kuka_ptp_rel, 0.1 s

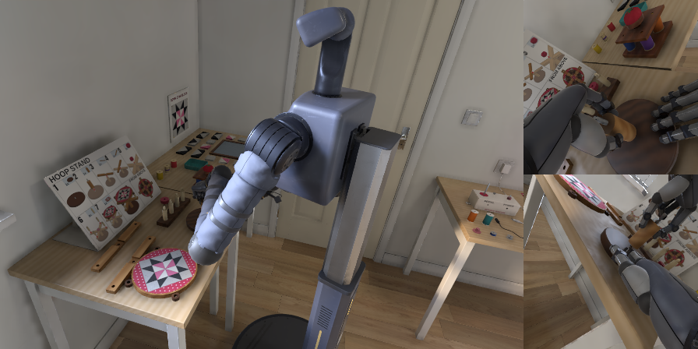R joints -13 13 -12 96 60 -50 -70, 377 -86 827, 15 25 -95, 48 83 30, 30, tips 56 104 74, 27 144 96, 5 153 102, -18 145 97, -39 121 88. L joints 18 21 -54 110 -1 -74 44, 459 34 941, 7 2 -100, -96 26 -7, 26, tips 14 -25 124, 23 -66 125, 7 -67 125, -10 -43 56, -22 -42 51. Torso joints 871. Base. Camera -254 792 1650, 46 -75 -48, -83 -56 8

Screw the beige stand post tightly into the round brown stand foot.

R: PTP_REL {A1 0.07, A2 -0.01, A3 0.00, A4 -0.08, A5 0.02, A6 -0.02, A7 0.00}
R: GRIP(14.9)
L: PTP_REL {A1 -0.03, A2 0.10, A3 0.05, A4 -0.12, A5 0.07, A6 0.20, A7 -0.02}
L: GRIP(11.1)
